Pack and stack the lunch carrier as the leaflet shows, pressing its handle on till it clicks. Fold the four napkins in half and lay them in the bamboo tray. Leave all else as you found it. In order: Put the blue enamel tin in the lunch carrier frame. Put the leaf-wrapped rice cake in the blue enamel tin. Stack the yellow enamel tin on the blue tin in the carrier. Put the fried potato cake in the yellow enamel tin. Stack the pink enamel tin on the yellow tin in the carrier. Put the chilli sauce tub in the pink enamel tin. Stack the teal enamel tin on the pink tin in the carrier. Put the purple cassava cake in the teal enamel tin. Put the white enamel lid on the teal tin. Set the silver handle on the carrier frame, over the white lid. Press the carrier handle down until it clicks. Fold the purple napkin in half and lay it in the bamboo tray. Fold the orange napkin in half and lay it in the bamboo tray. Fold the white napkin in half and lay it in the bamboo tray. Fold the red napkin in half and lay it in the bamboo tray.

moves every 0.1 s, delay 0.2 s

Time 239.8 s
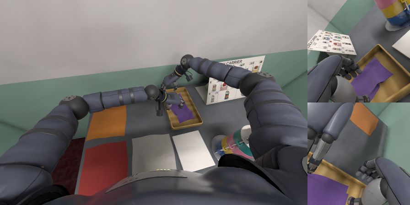C554 R528634370515599502402515488050t515515625i521579625m504579626r488580622l472582609e594568318 L530634335517598512402519488050t515486624i521421626m504421625r488420622l473418610e424582302 E491554

R462503496500504503500 L458503497497504504500
R462504496500504503500 L457505497497505503500t500501500
R462506496500505503500 L457507497498505503500
R462507497500505503500 L458508498498505503500
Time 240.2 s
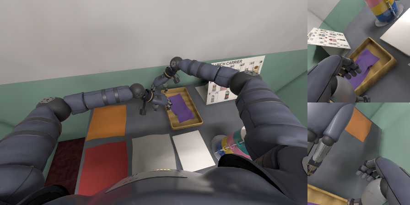C554 R513635369512599501401512493053t515513625i521581625m504581626r488582622l472583609e588568320 L514635334513599509401514493053t515487624i521419626m504419625r488418622l472416610e414580298 E491554

R462508498501505503500 L458508499498505503500
R462509498501505504500e478505504 L458508498498505503500
R463509497501505504500 L458509498498506503500
R463508498500506503500 L458509498498506503500
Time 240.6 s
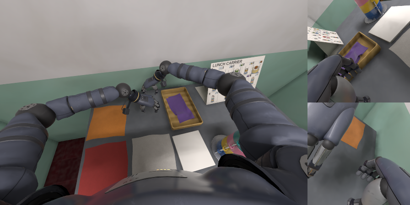C554 R496638368507600500400507501053t515513625i521581625m504581626r488582622l472583609e578572323 L495638333510599505400510500054t515488624i521419626m504419625r488418622l473416610e402580292 E491554

R462509497500506503500 L458509499498505503500e482496486
R463509498501505503500 L458509499499505503500e484495487
R465509498501505503500 L459508498499505503500e486497487
R468508497501505503500 L462508498498505503500e488498488
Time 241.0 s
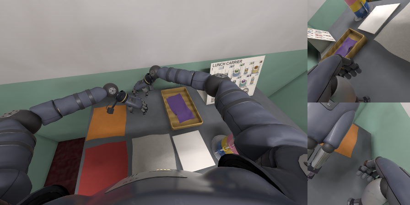C554 R479642366503600500400503509053t515513625i521581625m504581626r488582622l472583609e567574324 L477642332506600503401506509054t515488624i521419626m504419625r488418622l473416610e394579285 E491554

R474506497500504502500 L468507499498504502500e491498491
R480505499500503502500 L475505499499503502500
R486503500 L482503499499502502500
R492502499501501501500 L490502500
